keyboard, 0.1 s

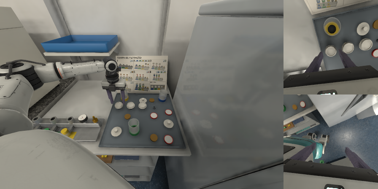R 255 197 -135, 0 100 0, 85 0 -52, 128. L -159 445 453, 0 100 0, 100 0 -6, 68. Base. Head 31 40. Camera 1376, 0 64 77, 100 0 0

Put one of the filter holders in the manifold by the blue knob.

L> f7
